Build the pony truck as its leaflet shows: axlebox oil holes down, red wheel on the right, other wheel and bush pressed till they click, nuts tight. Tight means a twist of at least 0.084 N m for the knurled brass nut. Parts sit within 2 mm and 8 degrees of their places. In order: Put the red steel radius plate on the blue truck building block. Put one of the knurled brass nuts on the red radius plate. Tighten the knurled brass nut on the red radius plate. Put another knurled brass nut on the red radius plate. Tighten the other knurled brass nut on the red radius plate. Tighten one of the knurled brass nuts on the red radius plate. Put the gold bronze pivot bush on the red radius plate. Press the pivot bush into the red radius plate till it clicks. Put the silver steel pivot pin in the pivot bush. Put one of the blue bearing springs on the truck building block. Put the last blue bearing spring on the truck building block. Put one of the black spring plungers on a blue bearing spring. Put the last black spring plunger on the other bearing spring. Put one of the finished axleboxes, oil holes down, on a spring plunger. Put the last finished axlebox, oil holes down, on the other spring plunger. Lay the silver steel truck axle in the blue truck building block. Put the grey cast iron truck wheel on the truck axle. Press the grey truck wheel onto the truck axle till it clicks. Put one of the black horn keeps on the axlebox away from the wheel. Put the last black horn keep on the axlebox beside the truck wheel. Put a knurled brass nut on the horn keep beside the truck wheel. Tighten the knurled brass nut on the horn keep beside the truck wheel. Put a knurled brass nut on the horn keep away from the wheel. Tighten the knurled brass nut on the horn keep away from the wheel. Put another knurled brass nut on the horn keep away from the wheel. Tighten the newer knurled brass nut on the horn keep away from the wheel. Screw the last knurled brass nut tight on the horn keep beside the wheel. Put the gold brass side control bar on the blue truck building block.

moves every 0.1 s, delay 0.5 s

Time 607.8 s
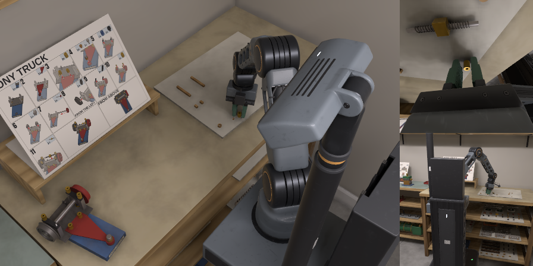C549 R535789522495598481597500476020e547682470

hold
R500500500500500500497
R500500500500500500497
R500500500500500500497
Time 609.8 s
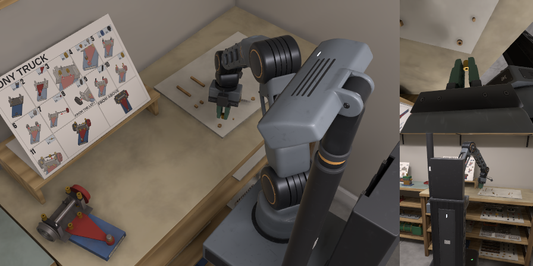C549 R518774505495598482596500473012e543671452

R451495455499504501500
R451495455499504501500
R450496456500504501500
R450496456500503501500
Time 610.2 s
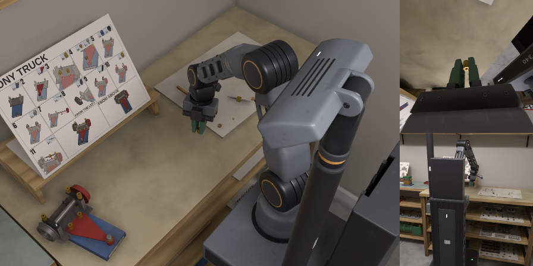C549 R498770486494598482595500468012e538667441

R450496457499503501500
R449497457499504501500
R449498457499504501500
R449498456499504501500
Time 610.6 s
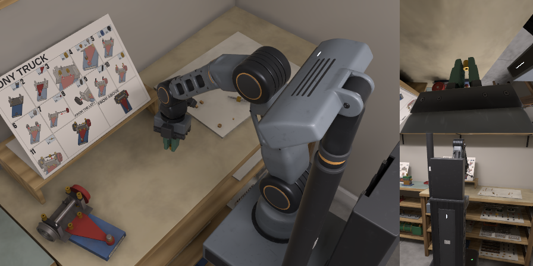C549 R478768467493598483593500463012e533666434

R449499457500504501500
R448499458500503500500
R448500458499503500500
R449500459499503501500
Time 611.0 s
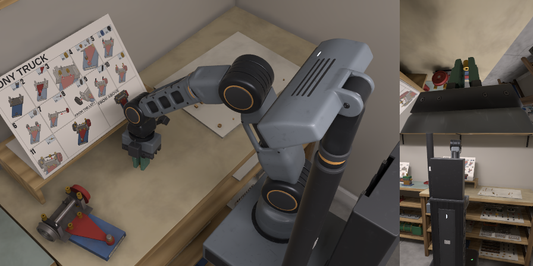C549 R457766449492598483591500459012e524668429

R451501461500503501500
R454502463500502501500
R461504469
R469504476
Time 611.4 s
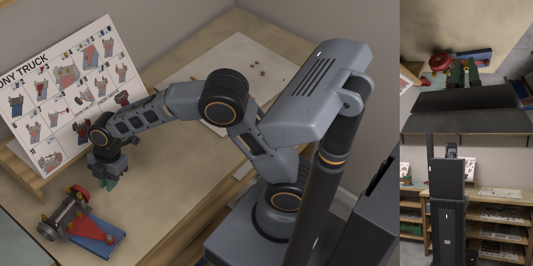C549 R436766431491598484589500454012e512674424

R479504485
R488503492
R495502497
hold
